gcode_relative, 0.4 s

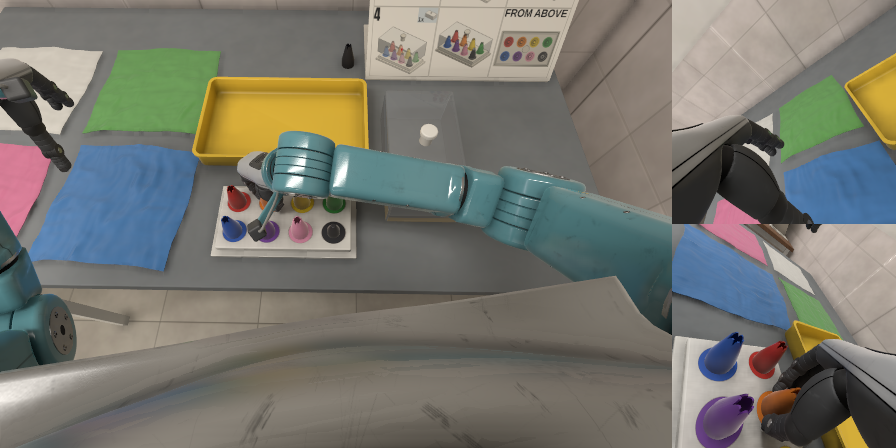R 411 70 38, 0 1 -100, 82 58 1, 23, tips 15 26 124, 21 64 125, 4 64 125. L 481 330 183, 0 0 -100, -98 -19 0, 96, tips 15 12 123, 21 -106 124, 4 -106 125. Base. Head -9 66. Camera 118 -9 546, 40 -6 -91, -15 -99 0

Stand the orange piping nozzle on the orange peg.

T1 G91 G1 X0.0 Y0.0 Z0.0 A0.0 B0.0 C0.0 S28.5
T1 M100 (thumb) -0.2 -6.7 0.6
T1 M100 (index) 0.3 5.0 0.7
T1 M100 (middle) -0.6 4.9 0.9
